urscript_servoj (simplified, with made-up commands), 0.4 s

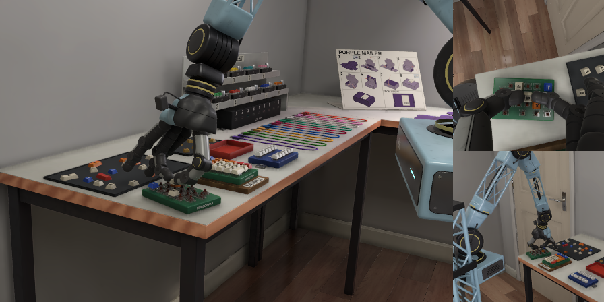R joints 29 31 20 128 34 20 -13, 599 -10 38, 18 33 -93, 86 -51 -2, 10, tips 0 -18 158, 30 110 168, 0 15 160, -30 111 167. Torso joints 454. Camera 286 900 340, 21 -95 -24, -97 -23 4
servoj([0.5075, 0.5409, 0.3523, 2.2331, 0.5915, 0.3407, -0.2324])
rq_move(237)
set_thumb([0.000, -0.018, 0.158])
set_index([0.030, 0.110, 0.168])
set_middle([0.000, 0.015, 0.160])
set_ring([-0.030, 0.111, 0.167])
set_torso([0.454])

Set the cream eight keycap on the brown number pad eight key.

servoj([0.5182, 0.5486, 0.3731, 2.2519, 0.6161, 0.2827, -0.2405])
rq_move(255)
set_thumb([0.000, -0.016, 0.157])
set_middle([0.000, 0.013, 0.159])
